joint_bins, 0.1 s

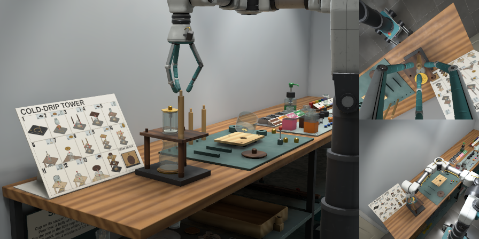R joints 90 13 -90 102 90 -90 75, 511 96 316, 1 0 -100, 97 26 1, 34, tips 0 -23 199, 20 12 199, -20 12 200. Torso joints 532. Base. Camera -185 1524 518, 43 -88 -19, -90 -44 0

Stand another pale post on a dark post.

129 131 129 129 129 127 126 49 128 128 128 128 128 128 128 128 128 128 128 128 128
